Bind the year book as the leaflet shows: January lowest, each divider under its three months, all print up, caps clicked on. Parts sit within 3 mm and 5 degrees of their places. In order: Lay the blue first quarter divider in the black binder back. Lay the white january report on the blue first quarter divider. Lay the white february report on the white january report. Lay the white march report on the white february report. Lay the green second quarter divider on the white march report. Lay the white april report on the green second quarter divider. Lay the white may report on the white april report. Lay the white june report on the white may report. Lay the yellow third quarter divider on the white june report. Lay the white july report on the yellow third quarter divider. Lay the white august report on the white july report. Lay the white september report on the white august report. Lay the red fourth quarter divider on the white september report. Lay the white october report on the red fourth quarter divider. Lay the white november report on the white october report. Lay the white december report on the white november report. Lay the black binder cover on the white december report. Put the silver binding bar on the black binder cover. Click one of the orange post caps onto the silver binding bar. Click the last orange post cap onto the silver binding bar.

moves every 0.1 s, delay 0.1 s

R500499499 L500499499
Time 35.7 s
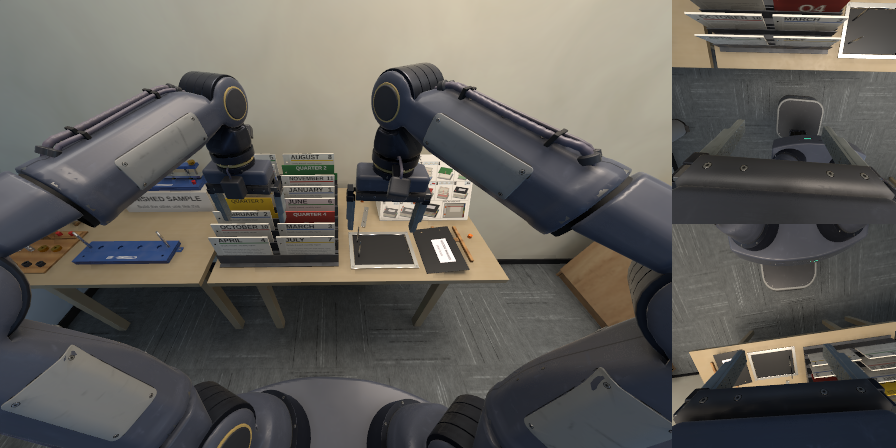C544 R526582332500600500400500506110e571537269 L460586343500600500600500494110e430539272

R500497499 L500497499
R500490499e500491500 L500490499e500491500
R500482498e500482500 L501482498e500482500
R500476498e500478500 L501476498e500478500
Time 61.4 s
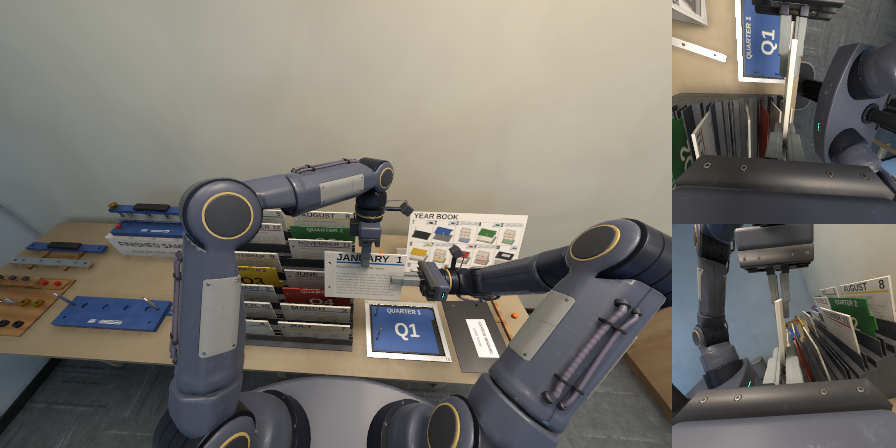C544 R540633335400500507506534594005e599563296 L522624339497594466494466406005e463554312

L499499499500500500521
hold
hold
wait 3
R500501498 L498497500
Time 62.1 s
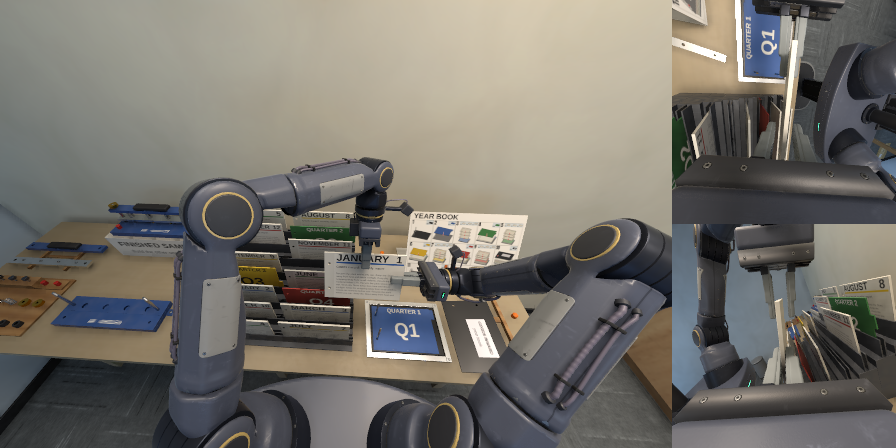C544 R540633335400500507506534594005e599563296 L522624339497594466494466406026e463554312

R505511494497500500500 L496484505
R511520490493500500500 L491474509501500500500
R521519490488501499500 L474485507503500499500
R529513491484502498500 L455502503505500499500
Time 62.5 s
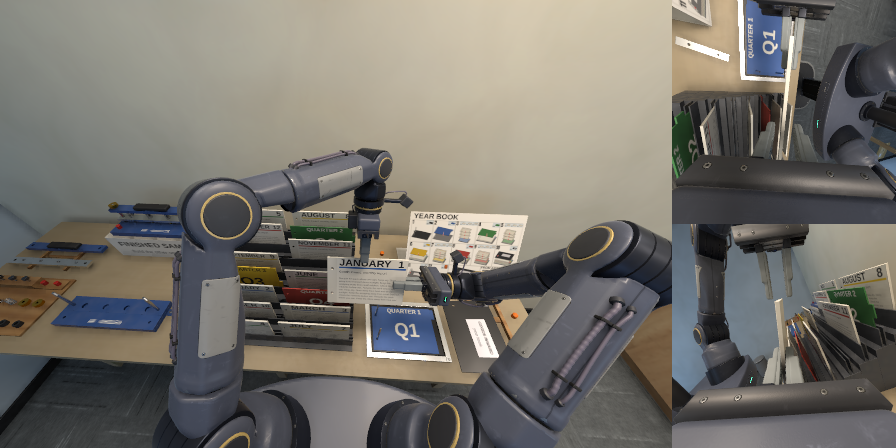C544 R542638333400501507507539592005e601566297 L521618342497594466494466406026e462553311

R531509492482502498500 L446512500506500500500
R532509492481502498500 L444515500506500500500
R533510493481502498500 L445516500506500500500
R533510494481502498500 L446516500506500500500
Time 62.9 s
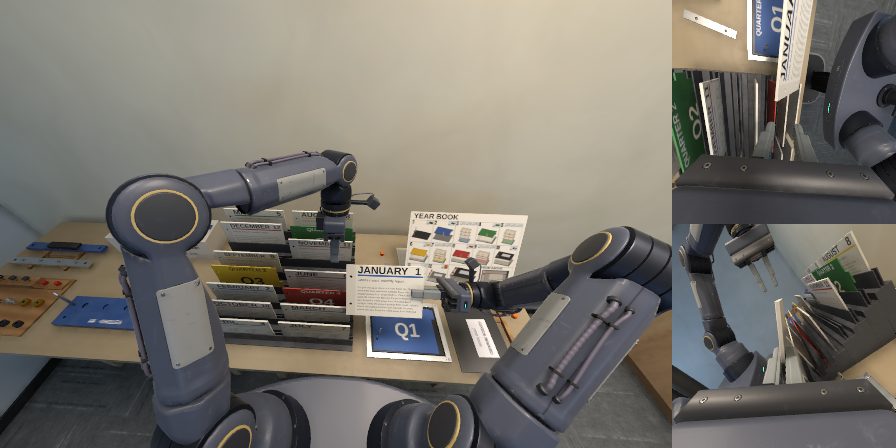C544 R556643329401506509511561578005e604567296 L500622343498597474493474404026e447548304

R531509494482502498500 L447515500506500500500
R529510494482502498500 L446516500505500500500
R524511496482502499500 L447515499505500500500
R520513497481502499500 L445516500506500500500
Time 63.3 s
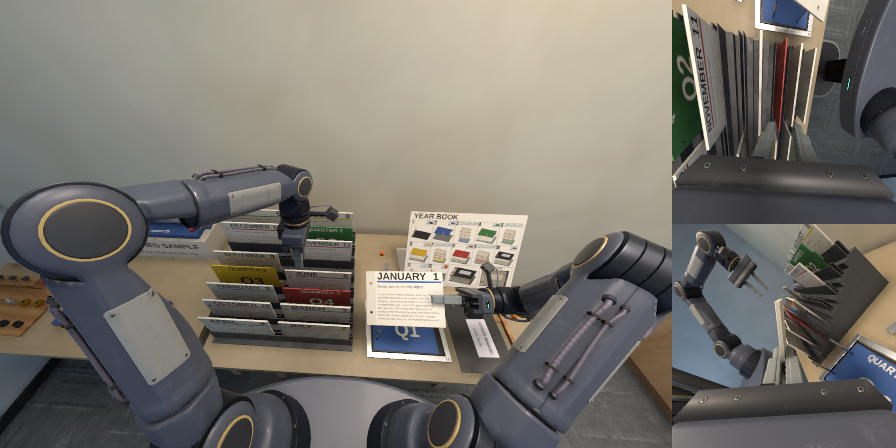C544 R570648327401512510515580557005e607570297 L477629344499598482493482402026e435544294

R514514498481503498500 L445516500506500500500
R509515499482503498500 L446515499506500500500
R505516500482502498500 L446515499506500500500
R501517501482502498500 L448516500506500500500
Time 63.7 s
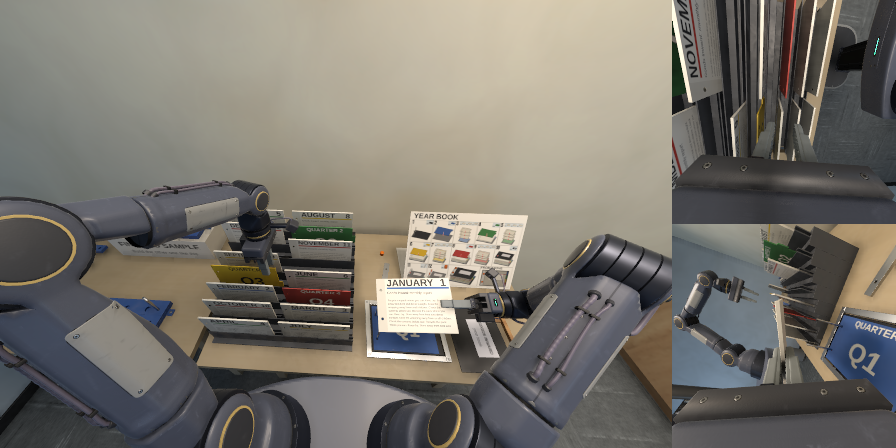C544 R577654326402516510519592534005e608575300 L456635344499599490493490401026e427543284

R500518502481502498500 L448520500506500500500
R500518501483502498500 L454524500505500500500
R500519501488501499500 L471528500503500500500
R500519500494501500500 L490528499
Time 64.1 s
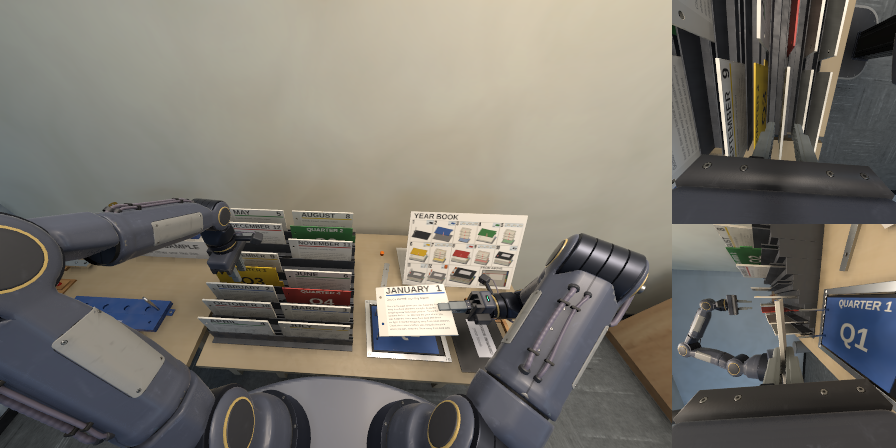C544 R578663327403522507522597504005e607579305 L431645345500600499493499400026e422543281

R500513499 L499518499
R500504499500500500500
hold
hold
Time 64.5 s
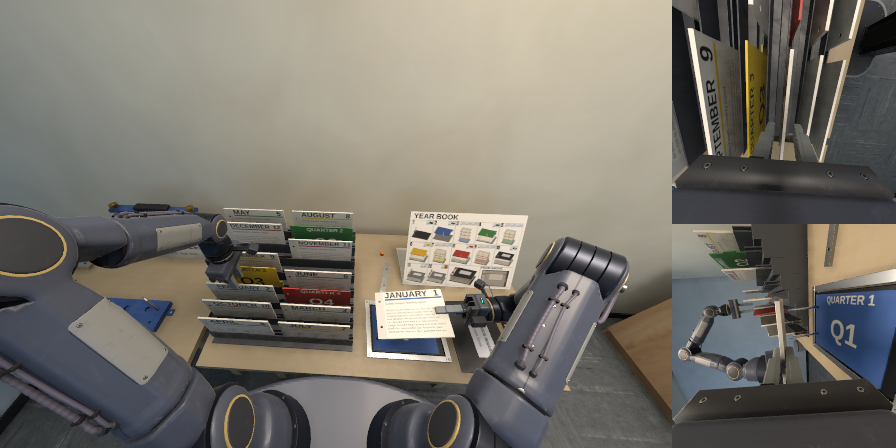C544 R578669327403522507522597498005e607584307 L429653345500600500493500400026e421545284

hold
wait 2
L501500499
hold
hold
